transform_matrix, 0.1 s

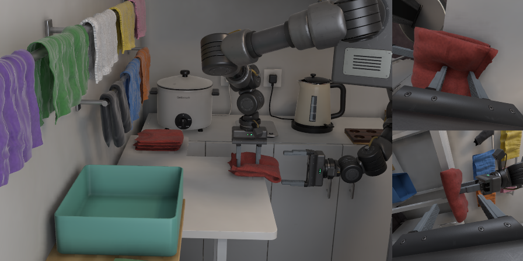R 288 -18 7, 91 41 0, 0 0 100, 92. L 403 33 20, 0 0 -100, 91 41 0, 50. Base. Camera -133 1596 645, 40 -87 -30, -91 -43 1
right matrix: -0.407 -0.001 0.913 0.288 0.913 -0.001 0.407 -0.018 0.000 1.000 0.001 0.007; gripper: 0.092
left matrix: -0.407 0.913 0.000 0.403 0.913 0.407 -0.003 0.033 -0.003 -0.002 -1.000 0.020; gripper: 0.050
base: 0.000 0.000 0.000

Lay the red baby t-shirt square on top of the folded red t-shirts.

right matrix: -0.407 -0.001 0.913 0.306 0.913 0.000 0.407 -0.010 0.000 1.000 0.001 0.007
left matrix: -0.407 0.913 0.001 0.404 0.913 0.407 -0.002 0.033 -0.003 0.000 -1.000 0.020
